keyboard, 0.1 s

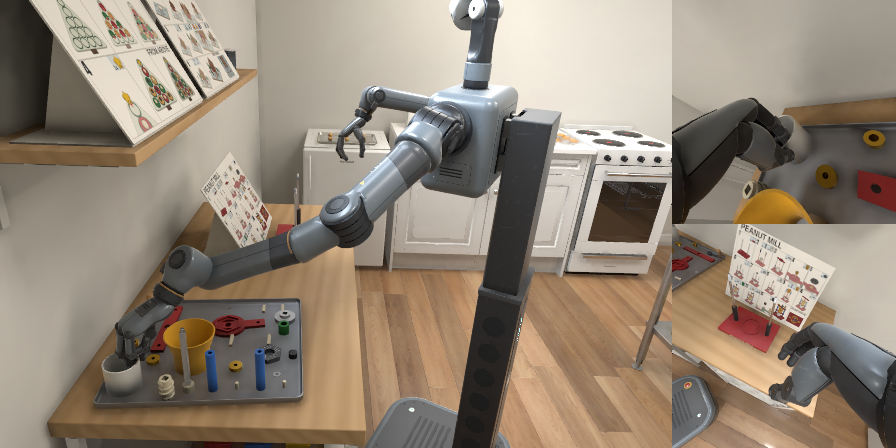R 78 467 1708, 21 94 -27, -98 21 -4, 40, tips 17 18 124, 26 75 125, 6 75 124, -15 75 121. L -401 676 828, -9 99 -9, 71 13 69, 2, tips 17 -37 124, 24 -55 125, 6 -55 125, -13 -41 67. Base. Camera 739, 1 40 92, 100 -3 0

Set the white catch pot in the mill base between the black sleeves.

R> x1 L> x2 thumb 1 -2 0 middle 0 1 0
